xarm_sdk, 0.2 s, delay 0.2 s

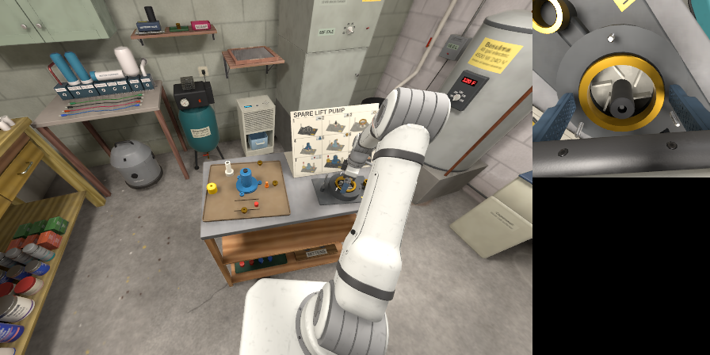R 606 -179 58, 0 0 -100, -90 43 0, 103. Base. Camera 3 155 730, 67 4 -74, 6 -100 0
arm.set_servo_cartesian([605.6, -178.9, 58.4, -179.8, 0.1, -115.2])
arm.set_gripper_position(798)
base.move(0.0, 0.0, 0.0)

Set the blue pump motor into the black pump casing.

arm.set_servo_cartesian([603.5, -164.8, 98.2, -179.7, -1.5, -111.7])
